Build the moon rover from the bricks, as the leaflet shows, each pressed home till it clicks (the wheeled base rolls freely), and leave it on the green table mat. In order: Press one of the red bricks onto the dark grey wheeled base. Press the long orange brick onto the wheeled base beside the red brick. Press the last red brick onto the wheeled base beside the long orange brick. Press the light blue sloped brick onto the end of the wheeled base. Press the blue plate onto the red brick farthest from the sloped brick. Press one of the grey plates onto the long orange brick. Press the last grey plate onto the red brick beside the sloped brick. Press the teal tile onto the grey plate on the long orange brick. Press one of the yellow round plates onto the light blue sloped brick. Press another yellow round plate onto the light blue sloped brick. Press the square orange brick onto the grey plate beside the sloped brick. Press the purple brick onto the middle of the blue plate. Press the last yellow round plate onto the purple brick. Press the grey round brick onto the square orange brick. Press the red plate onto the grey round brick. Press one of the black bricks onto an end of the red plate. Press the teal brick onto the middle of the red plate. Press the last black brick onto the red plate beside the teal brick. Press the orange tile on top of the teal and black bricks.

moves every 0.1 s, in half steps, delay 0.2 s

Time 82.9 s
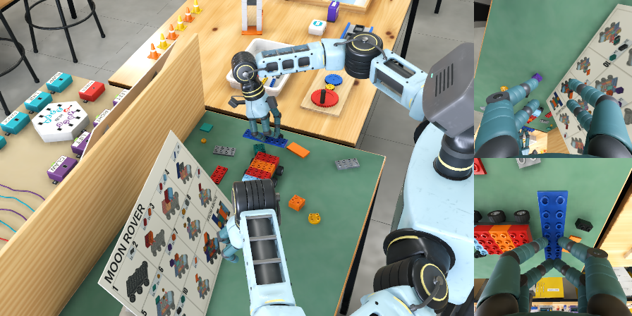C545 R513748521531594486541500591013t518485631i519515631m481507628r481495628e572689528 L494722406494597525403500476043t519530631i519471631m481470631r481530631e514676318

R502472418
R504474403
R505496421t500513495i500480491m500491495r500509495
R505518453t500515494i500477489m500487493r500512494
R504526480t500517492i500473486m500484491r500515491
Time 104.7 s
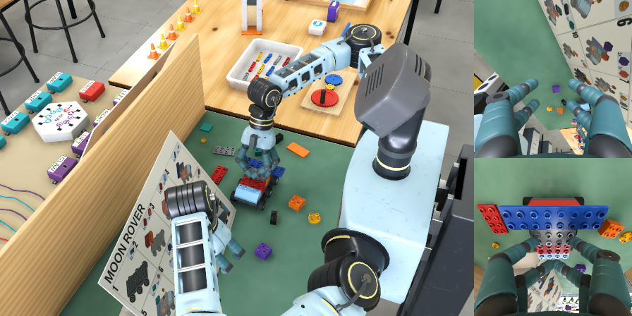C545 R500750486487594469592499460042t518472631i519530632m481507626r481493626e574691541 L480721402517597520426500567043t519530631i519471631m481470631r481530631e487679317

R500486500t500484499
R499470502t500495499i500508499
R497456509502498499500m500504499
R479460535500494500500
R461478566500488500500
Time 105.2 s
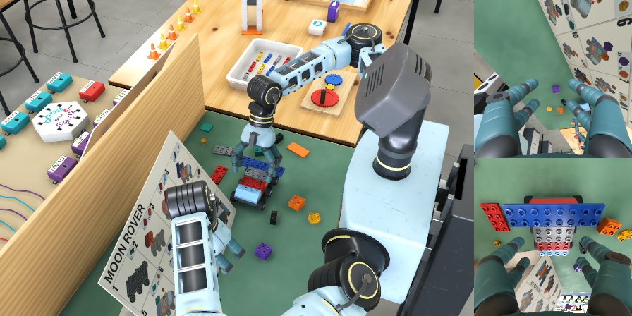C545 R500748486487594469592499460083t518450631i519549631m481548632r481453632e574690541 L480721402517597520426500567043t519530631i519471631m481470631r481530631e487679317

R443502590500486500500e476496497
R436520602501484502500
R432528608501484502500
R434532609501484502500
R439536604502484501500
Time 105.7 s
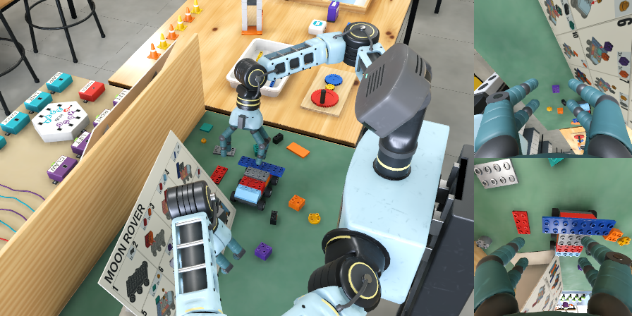C545 R492744499490594467594499467082t518451631i519549631m481549631r481451631e570689540 L480721402517597520426499567043t519530631i519471631m481470631r481530631e487679317

R446542593503486503500
R461546566
R478546538502496501500
R494534514502498501500
hold
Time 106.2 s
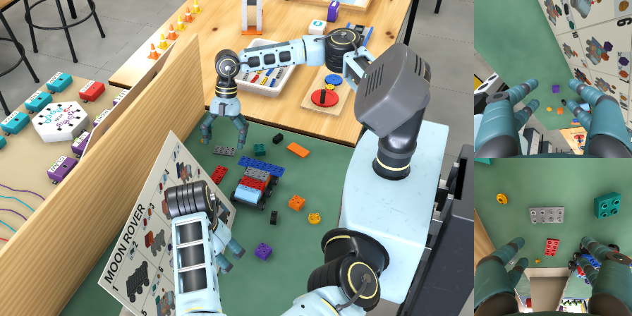C545 R479752520493594466597499478082t518451631i519549631m481549631r481451631e559692538 L480721402517597520426499567043t519530631i519471631m481470631r481530631e487679317

R502506499
hold
hold
hold
hold
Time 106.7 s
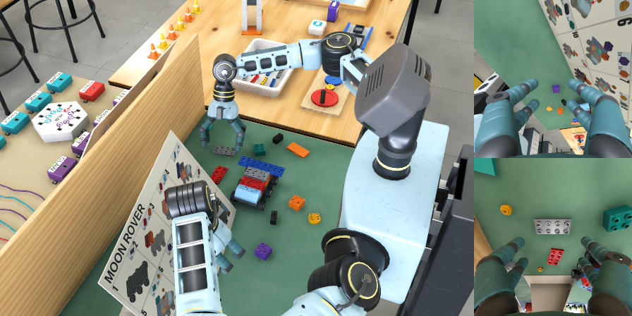C545 R478756522493594467598500479082t518451631i519549631m481549631r481451631e558694537 L480721402517597520426500567043t519530631i519471631m481470631r481530631e487679317

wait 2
R502514499t500505500i500494500m500495500r500504500
R502528501500502500500
R502538501t500505500m500495500r500504500
R504536501t500501500i500498500m500498500r500501500
R504524499t500507500i500490500m500490500r500509500
Rt500501500i500499500m500499500r500502500
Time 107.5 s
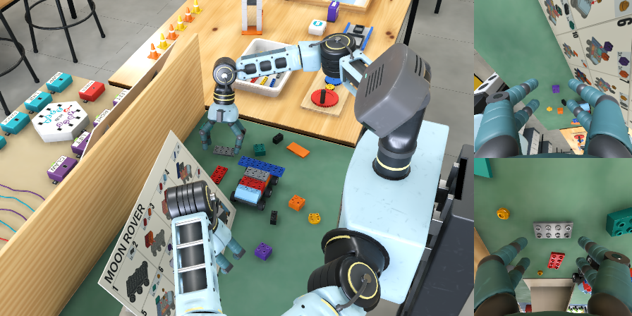C545 R478760522493594467598500478073t518455631i519544631m481545631r481454631e558695537 L480721402517597520426500567043t519530631i519471631m481470631r481530631e487679317

Rt500506500i500492500m500492500r500507500
Rt500498500i500504500m500503500r500498500
hold
hold
Rt500508500i500492500m500492500r500507500
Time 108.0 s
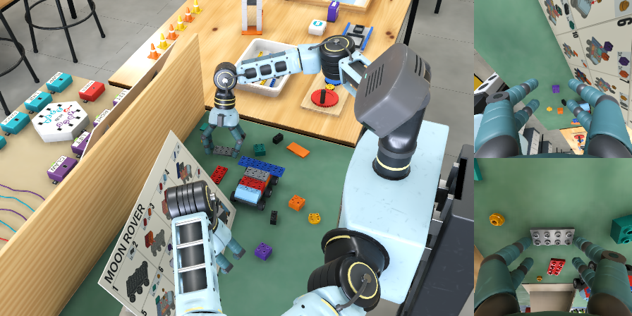C545 R478763522492594467597500478066t518458631i519541631m481541631r481459631e558696537 L480721402517597520426500567043t519530631i519471631m481470631r481530631e487679317

Rt500512500i500488500m500488500r500511500
Rt500512500i500488500r500511500
Rt500512500i500488500m500488500r500512500
Rt500512500i500488500m500488500r500512500
Rt500499500i500501500m500487500r500513500
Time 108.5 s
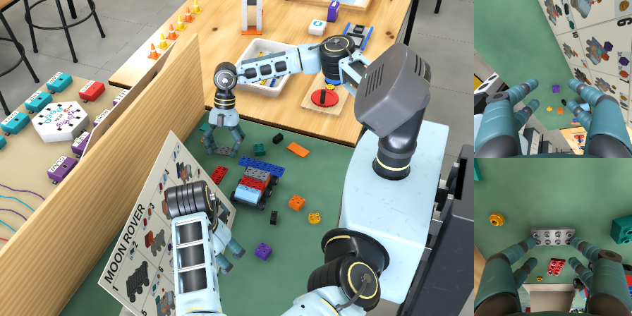C545 R478763522492594467597500478046t518469631i519532631m481532631r481467632e558696537 L480721402517597520426500567043t519530631i519471631m481470631r481530631e487679317

Rt500502499i500497499m500497499r500504499
Rt500512496i500482495m500488495r500513495
Rt500524493i500466488m500475488r500526488
Rt500529489i500459482m500468483r500532483
Rm500477487r500523487
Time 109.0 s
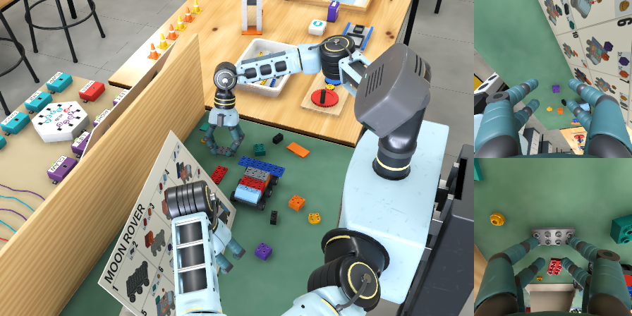C545 R478763522492594467597500478042t518471631i519530631m481517629r481483629e558696537 L480721402517597520426500567043t519530631i519471631m481470631r481530631e487679317

Rm500485492r500515492
hold
hold
R502498499
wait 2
R502478499
R502456499
R501430498
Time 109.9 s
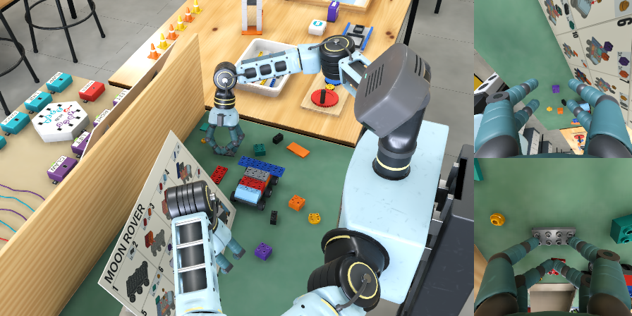C545 R478763522493594467597500478042t518472631i519530632m481505625r481494625e557696537 L480721402517597520426500567043t519530631i519471631m481470631r481530631e487679317

R504418493
R513416473500504500500e514468504
R525424449500508500500e521466506
R537444420500510500500
R545464399498512499500
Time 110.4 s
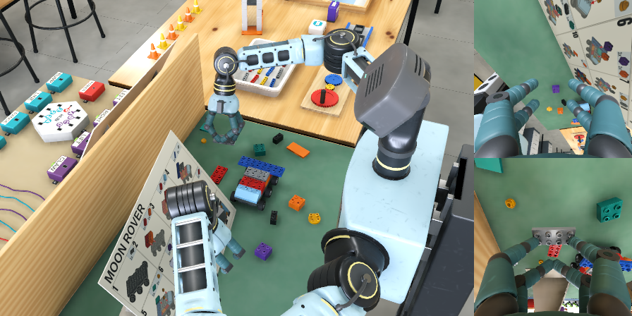C545 R479748520492594467597500476042t518472631i519531632m481505625r481494625e559692538 L480721402517597520426500567043t519530631i519471631m481470631r481530631e487679317

R550478387498514499500
R553484382498516499500
R553484382498516499500
R553488382498516499500
R549496392498514501500
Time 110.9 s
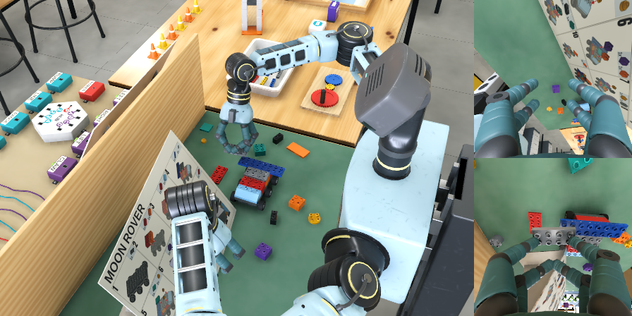C545 R488742499488594468594501467042t518472631i519531632m481505625r481494625e567688539 L480721402517597520426500567043t519530631i519471631m481470631r481530631e487679317

R544510403498512501500
R531526435
R518534463498504499500
R509528487
hold
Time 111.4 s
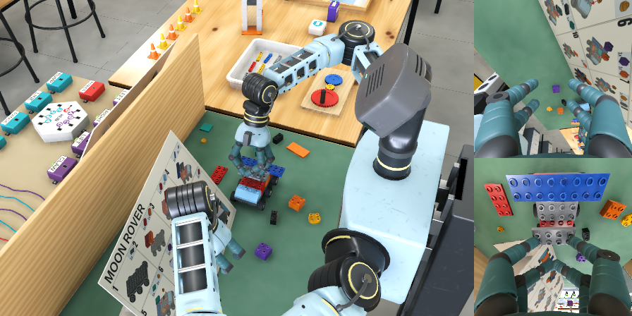C545 R496744479485594469591501458042t518472631i519531632m481505625r481494625e567688540 L480721402517597520426500567043t519530631i519471631m481470631r481530631e487679317

hold
hold
hold
hold
hold
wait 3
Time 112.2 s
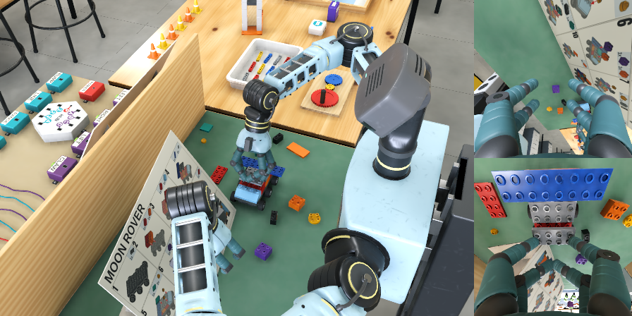C545 R497746479486594469591500458042t518472631i519531632m481505625r481494625e567689540 L480721402517597520426500567043t519530631i519471631m481470631r481530631e487679317

hold
R500502500500498500500
R500506500499496498500
R500510500
R502514499
R502514499
R502510499
R502506499
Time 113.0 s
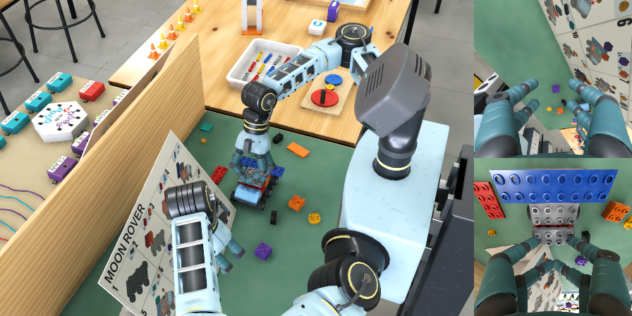C545 R496748479487594468592499460042t518472631i519531632m481505625r481494625e566689540 L480722402517597520426500567043t519530631i519471631m481470631r481530631e487679317

R502506499
R502508499e498494499
R502510499
R502514499
R502518499
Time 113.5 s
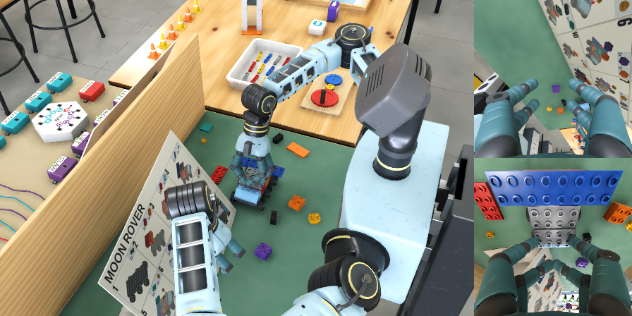C545 R496749479487594468591499460042t518472631i519531632m481505625r481494625e566690539 L480721402517597520426500567043t519530631i519471631m481470631r481530631e487679317

R502522499
R501524498
R501522498497500497500
R502518499496500495500
hold
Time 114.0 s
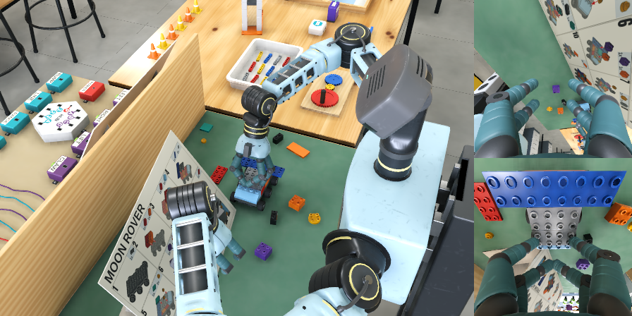C545 R496750478487594469591499460042t518472630i519531632m481505625r481494625e565689539 L480721402517597520426499567043t519530631i519471631m481470631r481530631e487679317

hold
R504508501498500501500
R507500502501500504500
R506498500
R504498501
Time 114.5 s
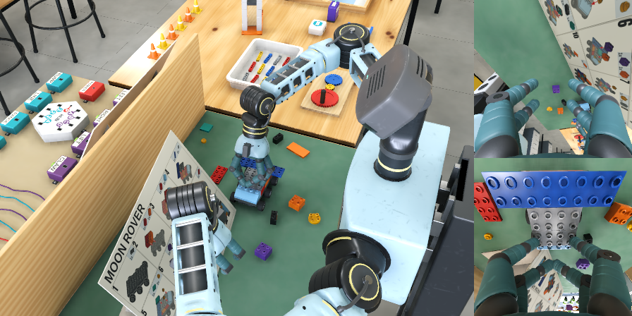C545 R496751478488594469591498459042t518473630i519531632m481505625r481494625e565689539 L480722402517597520426499567043t519530631i519471631m481470631r481530631e487679317

hold
hold
hold
hold
hold
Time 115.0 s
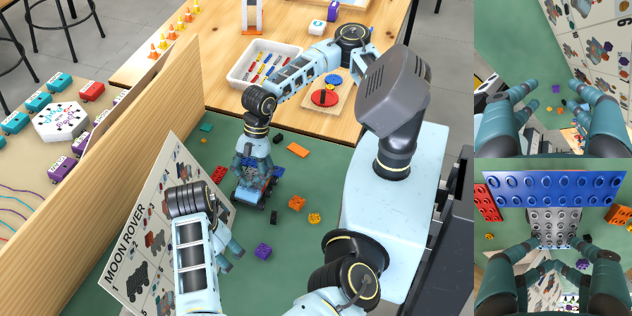C545 R497750479487594469591499460042t518473630i519531632m481505625r481494625e566689539 L480721402517597520426500567043t519530631i519471631m481470631r481530631e487679317

Rt500525491i500459483m500487492r500513492
R502498499t500513497i500475493m500502501r500498501
R502496499t500495501i500498499m500525506r500475506
R502492499t500486501i500510500m500536506r500464506
R502490499t500484500i500513499r500468504
R500486500i500513500
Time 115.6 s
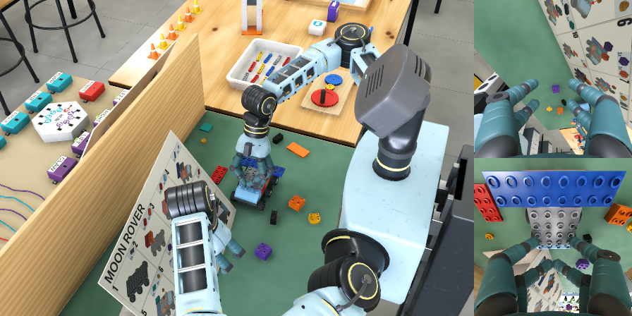C545 R497750479487594469591499459043t518471631i519531631m481516629r481484629e566689539 L480721402517597520426500567043t519530631i519471631m481470631r481530631e487679317

R499468504502502499500t500496500i500506500
R496452514502508499500i500501500
R481458547505532496500m500502500
R464476584508556493500t500501500
R450498615512578492500
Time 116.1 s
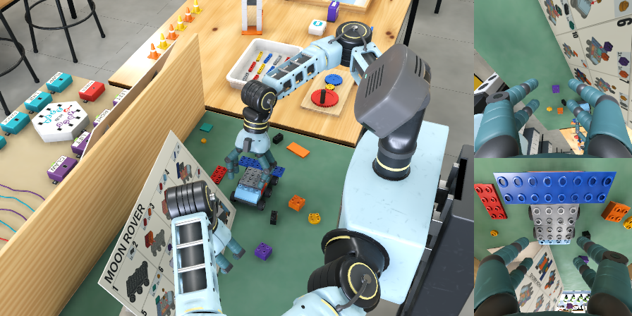C545 R496745480487594470591499458069t518457631i519543631m481541631r481459631e566688539 L480721402517597520426500567043t519530631i519471631m481470631r481530631e487679317

R444512629514586490500
R442520636513592488500
R445522633511588488500e473494493
R461516595508564491500
R482508551
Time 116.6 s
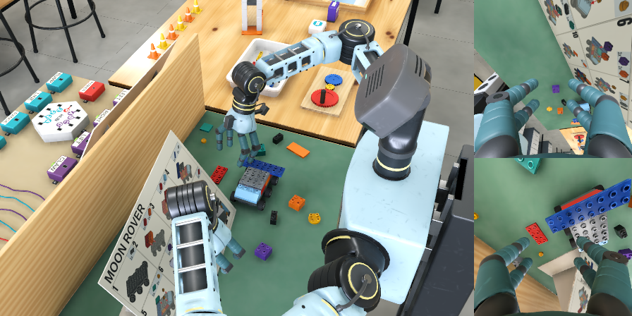C545 R485745505481597486554498416068t518458631i519542631m481542631r481458631e566687539 L480721402517597520426499567043t519530631i519471631m481470631r481530631e487679317

hold
hold
hold
hold
R482508545503530495500t500512500i500488500m500489500r500512500
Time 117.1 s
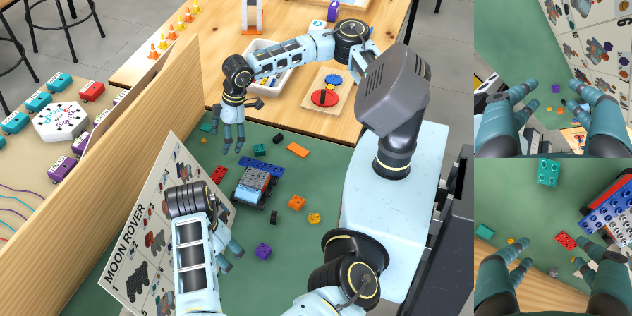C545 R481746514482598493535499406068t518458631i519542631m481542631r481458631e565686539 L480721402517597520426499567043t519530631i519471631m481470631r481530631e487679317

R465516592503560489500
R451522629502582485500t500506500i500493500m500493500r500506500
R450524642502590485500t500507499i500489498m500489498r500511498
R451526639502588485500t500502500i500497500m500497500r500503500
R458532627500582487500t500509499i500488498m500487498r500513498
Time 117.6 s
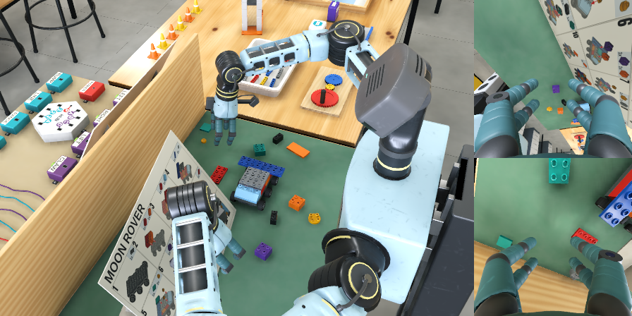C545 R475749529487599498503498400048t518468631i519533631m481533631r481467631e557687536 L480721402517597520426499567043t519530631i519471631m481470631r481530631e487679317

R471538592502560491500t500499500i500501500m500501500r500498500
R484542553501536496500
R496532520i500505501m500505501
hold
R502504501
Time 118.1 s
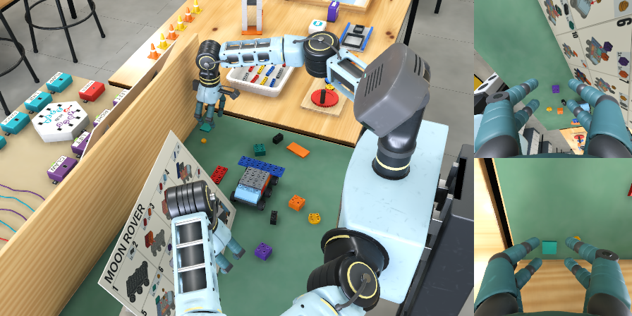C545 R469756549496600501459499409039t518472631i519527630m481527630r481473630e545691531 L480722402517597520426500567043t519530631i519471631m481470631r481530631e487679317

R502500499502500501500
R502500499
hold
hold
hold
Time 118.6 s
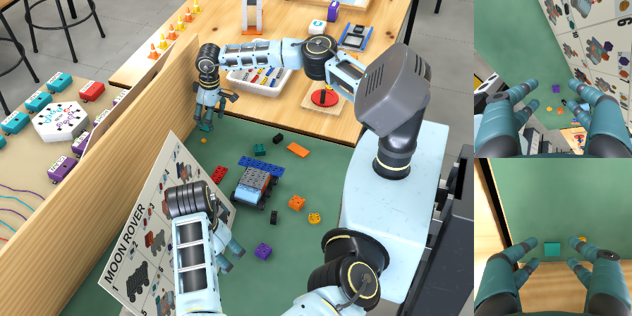C545 R468758550496600502457500410043t518470631i519530631m481530631r481470631e545692531 L480721402517597520426500567043t519530631i519471631m481470631r481530631e487679317

hold
R504510499
R504520499
R504528501
R504528501
R504524499
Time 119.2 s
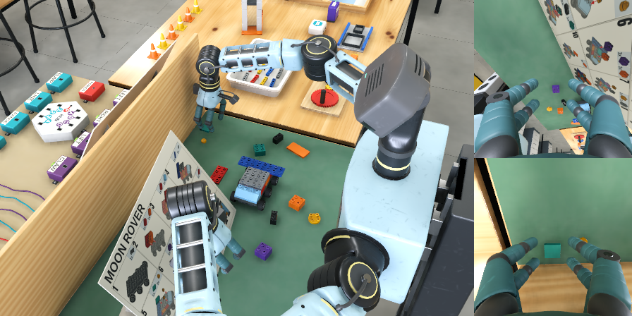C545 R469761550495600502457500410043t518470631i519530631m481530631r481470631e545693531 L480721402517597520426500567043t519530631i519471631m481470631r481530631e487679317

R504520499
hold
hold
hold
hold
